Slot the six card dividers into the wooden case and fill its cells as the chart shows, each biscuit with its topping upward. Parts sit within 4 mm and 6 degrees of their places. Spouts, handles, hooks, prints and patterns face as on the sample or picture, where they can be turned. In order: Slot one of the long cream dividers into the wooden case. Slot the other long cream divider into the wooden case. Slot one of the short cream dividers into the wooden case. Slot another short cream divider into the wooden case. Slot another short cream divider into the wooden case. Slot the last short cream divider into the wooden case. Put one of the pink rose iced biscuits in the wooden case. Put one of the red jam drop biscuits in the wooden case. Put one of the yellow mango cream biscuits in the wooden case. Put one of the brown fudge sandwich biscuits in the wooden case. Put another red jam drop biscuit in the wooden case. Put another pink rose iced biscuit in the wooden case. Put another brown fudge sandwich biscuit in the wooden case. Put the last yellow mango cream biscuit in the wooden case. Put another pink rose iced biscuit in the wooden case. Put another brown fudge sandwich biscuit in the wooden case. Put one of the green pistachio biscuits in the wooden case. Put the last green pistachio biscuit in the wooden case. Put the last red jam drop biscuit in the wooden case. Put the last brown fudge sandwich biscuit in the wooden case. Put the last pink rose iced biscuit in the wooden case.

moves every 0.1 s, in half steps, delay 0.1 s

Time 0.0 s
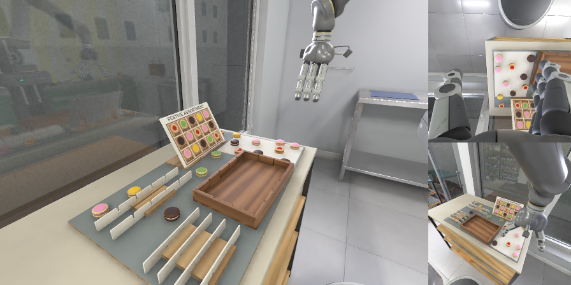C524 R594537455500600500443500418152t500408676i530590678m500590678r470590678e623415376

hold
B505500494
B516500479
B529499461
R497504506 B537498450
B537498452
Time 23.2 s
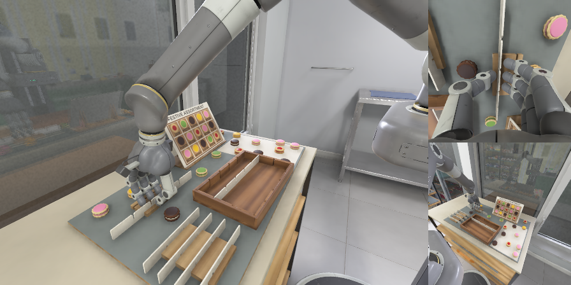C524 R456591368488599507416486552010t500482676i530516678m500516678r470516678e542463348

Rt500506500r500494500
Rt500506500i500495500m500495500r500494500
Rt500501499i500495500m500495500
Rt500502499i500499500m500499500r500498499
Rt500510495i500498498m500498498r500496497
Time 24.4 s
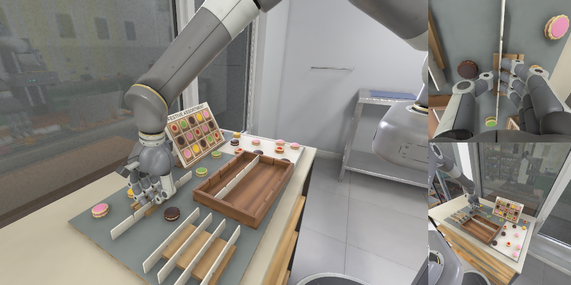C524 R457591367489599507416487552000t500487676i530509677m500509677r470509678e541463348

R500474500
R503452500
R510434501
R533436507t500520490i500490496m500490496r500488495
R557436513499502499500
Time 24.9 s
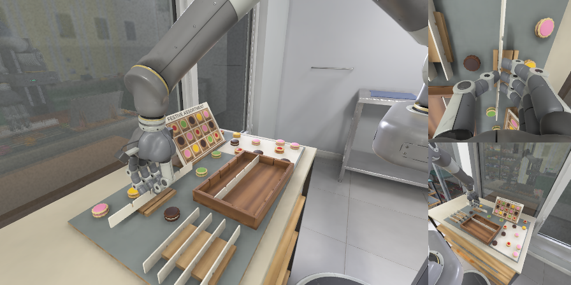C524 R460579368488599507416486552000t500489675i530510677m500509677r470509678e547453348

R581448520497502500500
R598468523497502500500
R605486524497502500500
R605496524
R606500526499502499500
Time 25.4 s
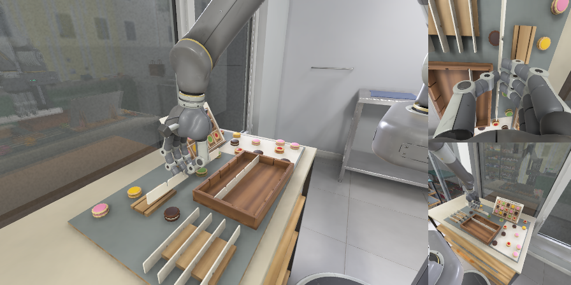C524 R485571374487599505417486554000t500489675i530510678m500509678r470509678e563434352

R606500526497504500500
R605500524
R605502524499502499500
R604504526499502499500
R601508526497502500500
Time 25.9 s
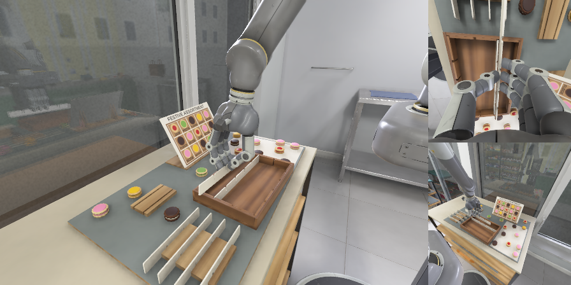C524 R514572380486599504418486556000t500489675i530510678m500509678r470509678e578422359

R587516520497502500500
R565522516
R537524508
R516520504
R506514503
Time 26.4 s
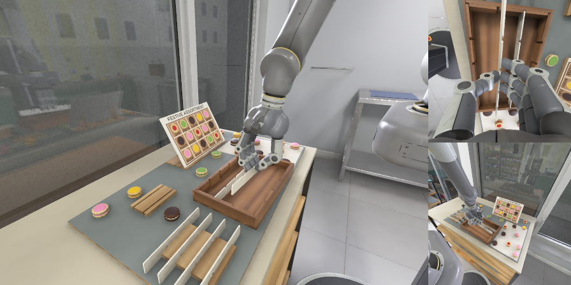C524 R530577384485599503419486557000t500489675i530510678m500509678r470509678e582420365

hold
R500502500
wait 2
R500500500
hold
Rt500519491i500489495m500489495
hold
R500504500
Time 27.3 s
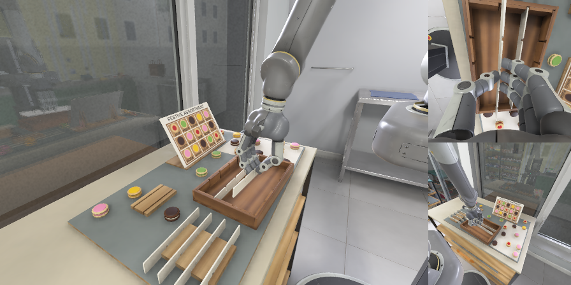C524 R530578384486599503419487557000t500489675i530510677m500509677r470509678e581421366

R500510500499498499500
R500512500
R501512501
R501510501
R501510501
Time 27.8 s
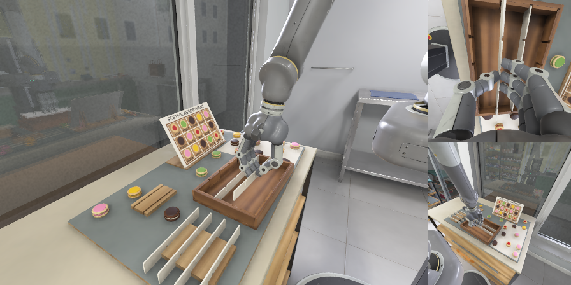C524 R530581384486599502418488556000t500489675i530510677m500509677r470509678e578423368

R501510501503500500500
R501510501504500499500
R499510499503500497500
R499512499503500497500
R499514499504500499500
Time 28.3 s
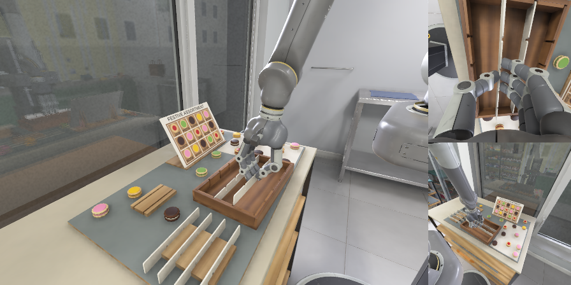C524 R530584384488599504418488556000t500489675i530510677m500509677r470509678e575425365

R500514497504500499500
R500512497
R500512500501500499500
R501512501
R500512500
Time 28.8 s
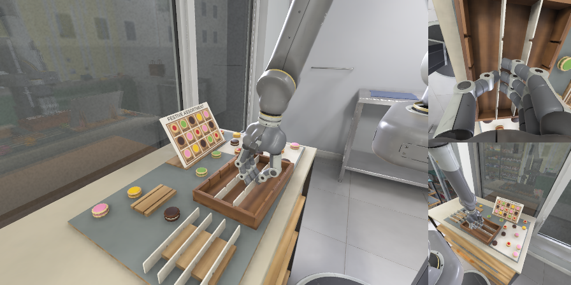C524 R530588384489599507418487556000t500489675i530510677m500509677r470509678e571427363

R499510499
R500508500
hold
hold
R500500500
hold
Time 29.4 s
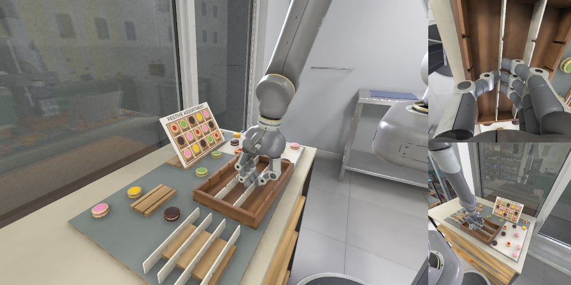C524 R530589384489599507418487556000t500488675i530510678m500510678r470509678e569428364

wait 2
Rt500509496i500494498m500495498r500494498
R500502500t500499500i500499500m500499500r500499500
Rt500499500i500501500m500502500r500501500
R500500500t500498500i500503500m500503500r500503500
Rt500497500i500504500m500504500r500504500
R500498500t500495500i500505500m500505500r500506500
R500486500
R500474497
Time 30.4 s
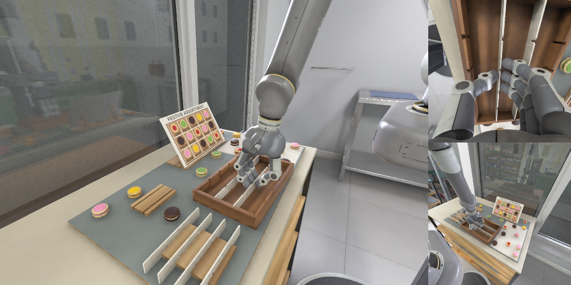C524 R530589384489599507418487556007t500484676i530515678m500514678r470514678e570428364

R494458489
R484450473
R465458447
R450474423e506502425
R441488409501498499500
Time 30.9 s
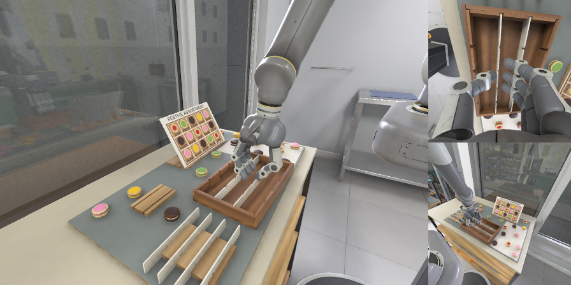C524 R524578375489599506418487556011t500482676i530516678m500516678r470516678e577424351

R438494403
R439498407501498501500
R441500409
R439500407500498503500
R439502407
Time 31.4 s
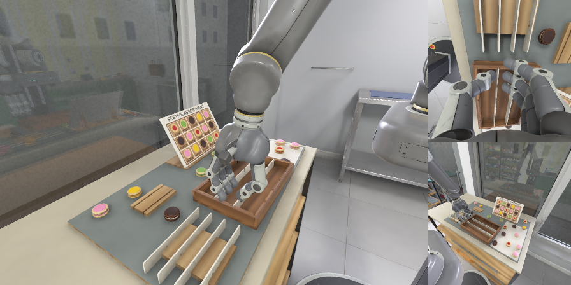C524 R507577350489599508417487554011t500482676i530516678m500516678r470516678e573430333

R441504406500498500500
R441508409500498500500
R447520420
R460530435499498501500
R475530462
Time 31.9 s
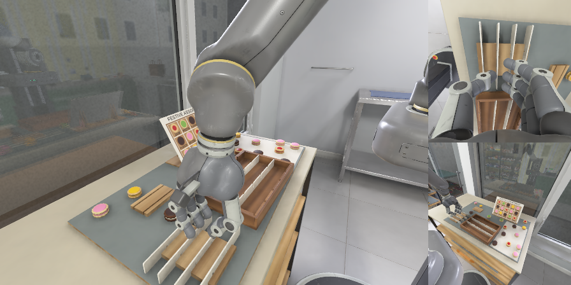C524 R492581326489599508416486553011t500482676i530516678m500516678r470516678e567442320

R490522485
R497514497
R500506500
R500502500
hold
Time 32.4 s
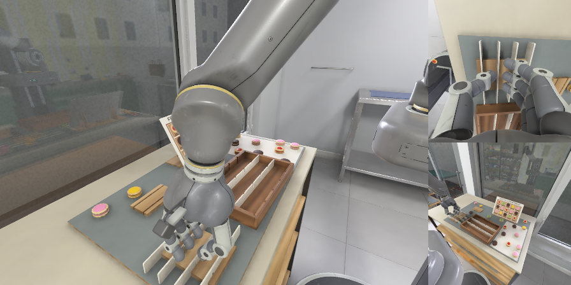C524 R489585322489599507416486553011t500482676i530516678m500516678r470516678e565445319

hold
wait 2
R504508507
R507518513500498500500
R506522511
R504520510
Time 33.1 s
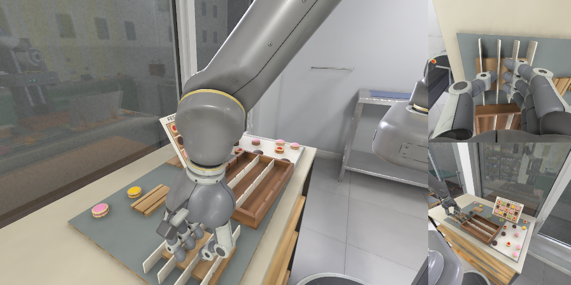C524 R490588323488599507416486552011t500482676i530516678m500516678r470516678e563446319

R503518506
R500516503
hold
R500504500
hold
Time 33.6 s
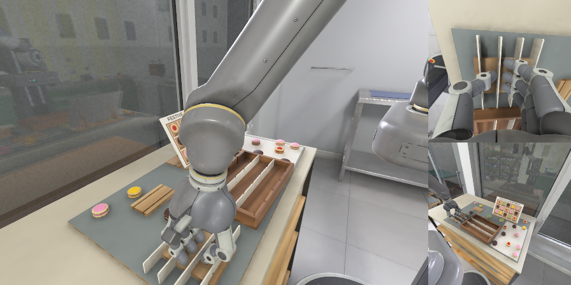C524 R490591324488599507416486552010t500482675i530516678m500516678r470516678e562447320

Rt500499501
Rt500503501i500496500m500497500r500495500
Ri500495500m500496500
Rt500504500m500496500r500494499
Rt500505500i500495500m500496500r500494499
Rt500505500i500495500m500496500r500495500
Rt500499500i500495500m500496500r500499500
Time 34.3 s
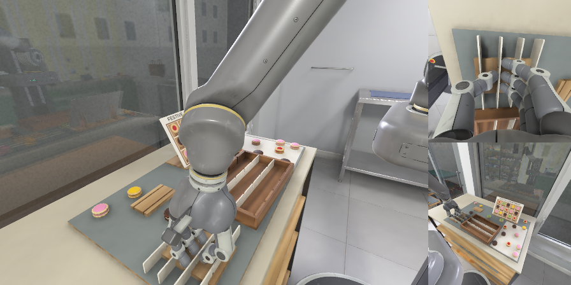C524 R490591324489599507416487552002t500487676i530511678m500511678r470510678e562447320

Rt500501500i500499500m500499500
Rt500508497i500496498m500497499r500496498
Rt500517492i500492496m500494497r500491496
Rt500522489i500489495m500490496r500488495
Ri500489495m500490496
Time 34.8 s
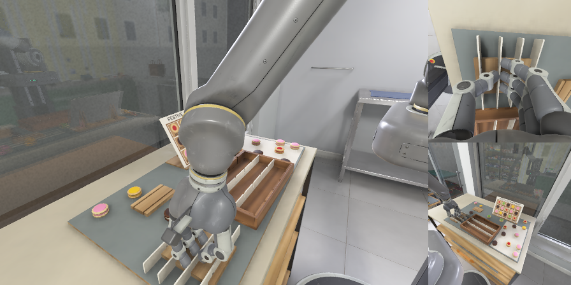C524 R490591324488599507416486552000t500488675i530509678m500509678r470509678e562447320

Ri500489495
Rm500491496
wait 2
R501490501
R501478501
R501462501500496500500
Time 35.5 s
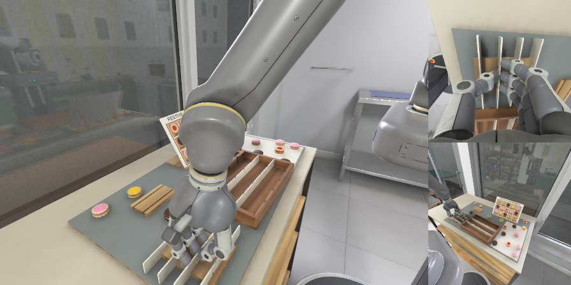C524 R490589324488599507416486552000t500488675i530509678m500509677r470509678e563446320

R501454504500490500500
R504452510499480501500
R509458520499470501500
R514464528499466501500
R519470532497464500500
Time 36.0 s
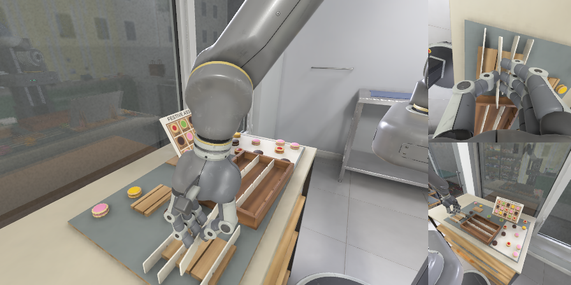C524 R492577328486599504407485533000t500488675i530509678m500509677r470509678e568436329

R519478535499464499500
R520484539499464499500
R522488541497464500500
R522490544497466500500
R522494544499466499500e505486549
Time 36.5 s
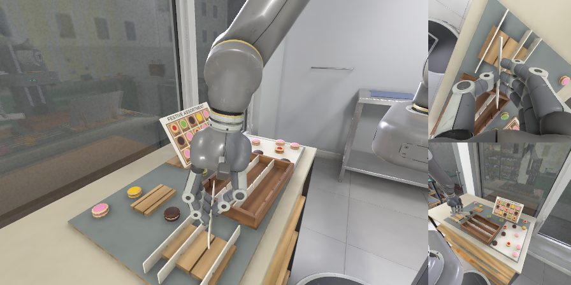C524 R498573339486599497401486500000t500488675i530509678m500509677r470509678e571429345

R520498542499464499500e503490548
R523500542497464497500e503492554
R522500544497464497500e503492554
R522500544497464497500
R522500541497464500500
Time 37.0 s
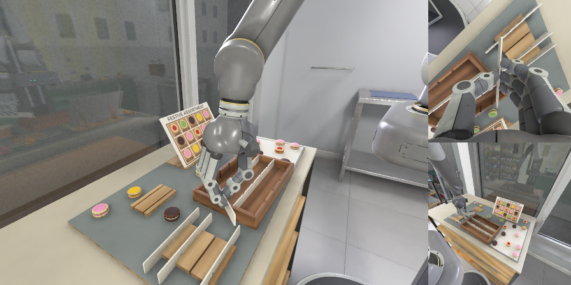C524 R504573350489599490407487466000t500488675i530509678m500509677r470509678e572426359

R523500542497464500500
R522500544497464497500
R520502542497464497500
R520504542499464499500
R520504542500466497500
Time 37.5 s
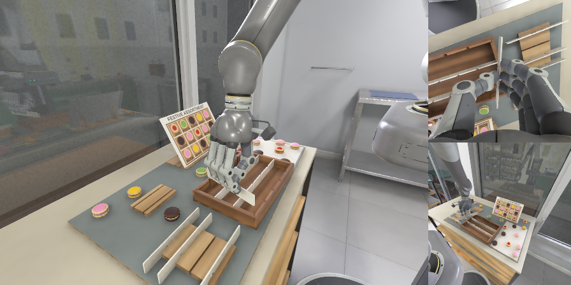C524 R510573362494599485424486436000t500488675i530509678m500509677r470509678e574426372

R522506541500466497500
R520510537499470499500
R517512531499478499500
R510514521499486499500
R504516513501494499500
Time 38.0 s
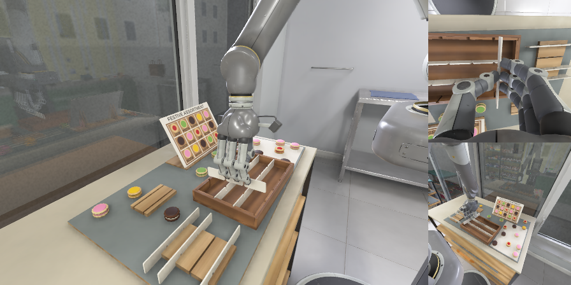C524 R515576371500599483442486420000t500488675i530509678m500509677r470509678e574428380

R503512506
R503506503500500500500
hold
hold
hold
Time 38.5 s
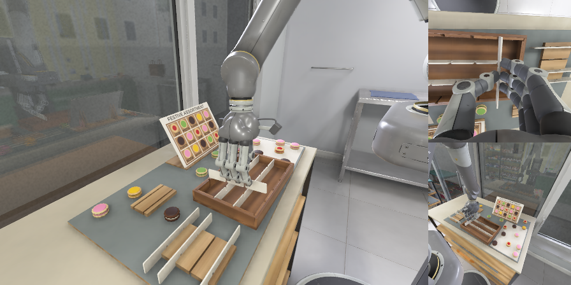C524 R516578372500599484442487420000t500488675i530509678m500509677r470509678e573429381

hold
R500500500
hold
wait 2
R500504500499498501500
R500510500497498503500
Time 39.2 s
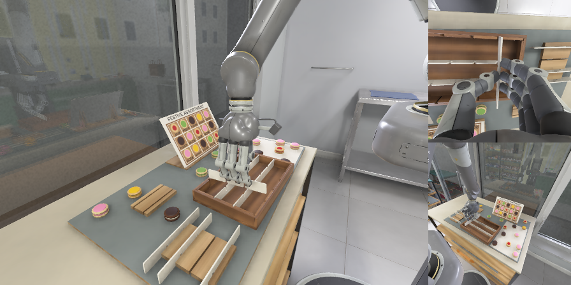C524 R516578372500599483443486419000t500488675i530509678m500509677r470509678e572429381

R500512500
R500512500
R499510501
R499510501501500501500
R500510503503500503500
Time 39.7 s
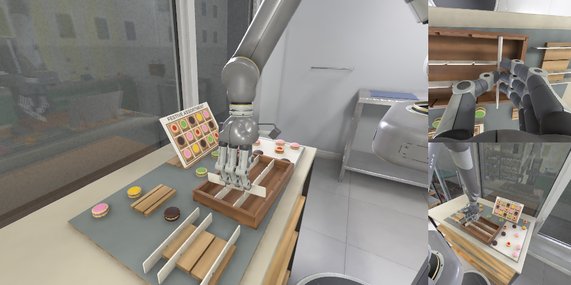C524 R515581372499599483443485419000t500488675i530509678m500509677r470509678e571431382

R500512500503500506500
R501512499504500507500
R501512499504500507500
R501514499504500507500t500519491i500489495m500490496
R501518501504500504500
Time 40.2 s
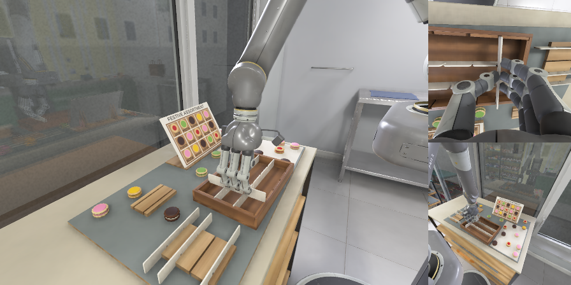C524 R516584371493599486444485419000t500489675i530509678m500509677r470509678e570430381

R501520501503502503500
R500522500
R500524500500500500500
R499526501
R499526501
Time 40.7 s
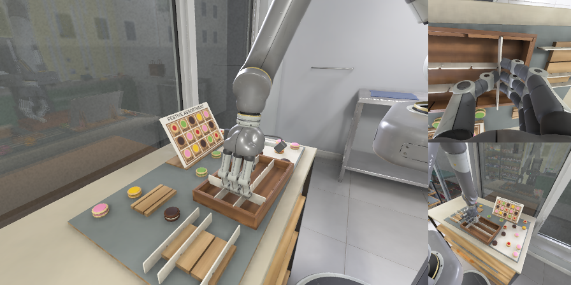C524 R516587371491599488444485418000t500489675i530509678m500509677r470509678e569431381

R501526501
R500526500
hold
hold
Rt500515493i500491497m500493497r500491497
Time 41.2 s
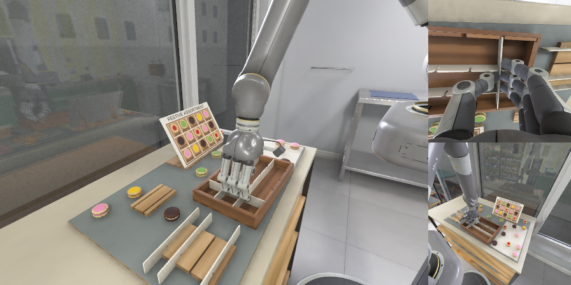C524 R516590371491599488444485419000t500489675i530509678m500509678r470509678e567433381

R499502501t500505498i500497499m500497499r500497499
Rt500499500i500501500m500501500r500501500
R500502500t500498500i500502500m500502500r500502500
Rt500497500i500503500m500503500r500503500
R500498500t500496500i500504500m500504500r500504500
R500488500t500496500
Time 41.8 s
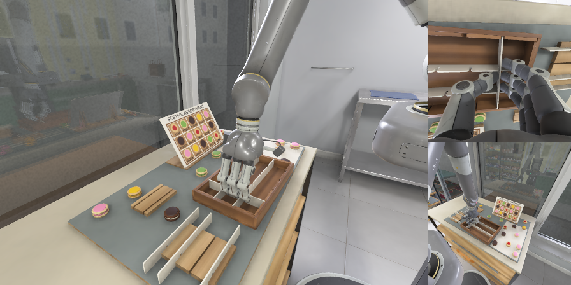C524 R516590371491599488444485419003t500486675i530512678m500512678r470512678e567433381

R499474499500502500500t500498500i500503500m500503500r500504500
R497458494500508500500t500498500
R494448489500514500500t500498501
R486454478500524500500i500501500m500501500
R477468469500534500500
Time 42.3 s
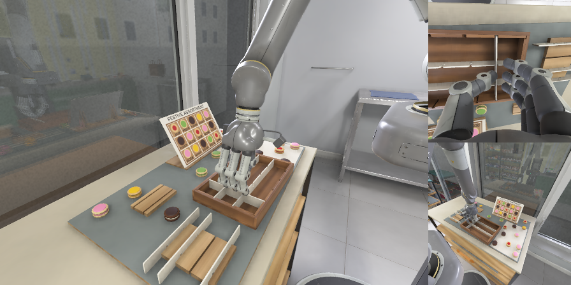C524 R515580370490599489437485424010t500483675i530516678m500516678r470516678e574427376

R471480464500538500500
R470486459500538500500
R468490458500538500500e491502441
R467494459500538500500
R466496458500538500500
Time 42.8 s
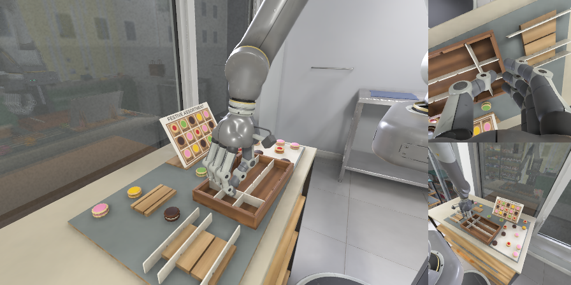C524 R506575359487599493414485451011t500482676i530516678m500516678r470516678e572426361

R467498459500538500500
R468500458500538500500
R470500457500538500500
R468500458500538500500
R468500458500538500500
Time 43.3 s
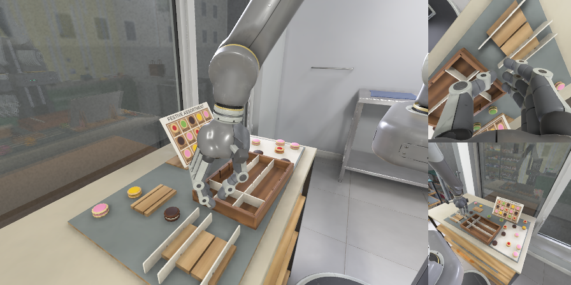C524 R497575348486599498402486485011t500482676i530516678m500516678r470516678e569430346

R467500459500538500500
R468504458500538500500
R468506458501538501500
R468508458501536501500
R470514459500536500500
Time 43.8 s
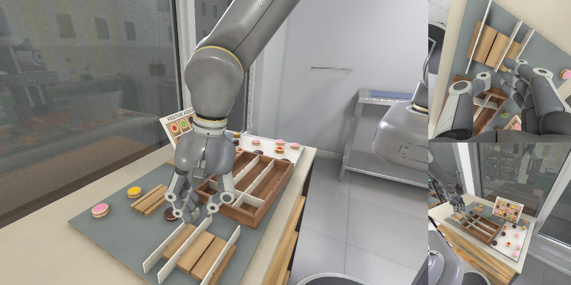C524 R488576336486599503403486522011t500482676i530516678m500516678r470516678e566437331

R471520464500538500500
R474526469500534500500
R480530475499528501500
R489528486499518501500
R496522493500508500500
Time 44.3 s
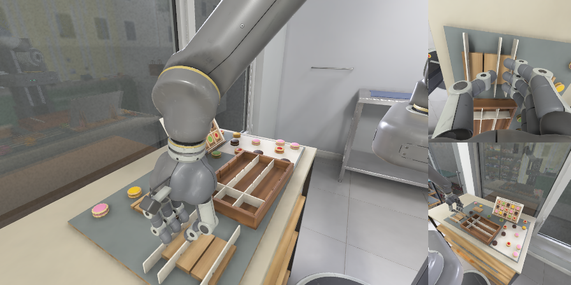C524 R481582328488599507415486550011t500482676i530516678m500516678r470516678e561447321

R499514499
R500508500500502503500
hold
R500500500
hold
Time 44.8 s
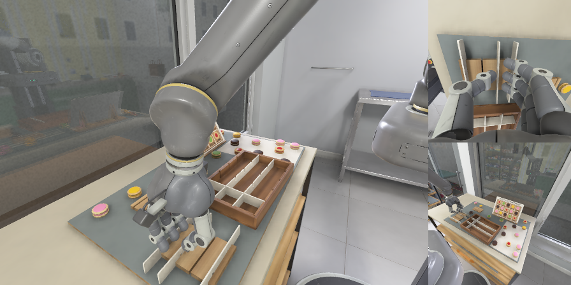C524 R481585327488599508416485553011t500482676i530516678m500516678r470516678e561448320

hold
hold
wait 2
R504508507
R507516513499498499500
R507520513
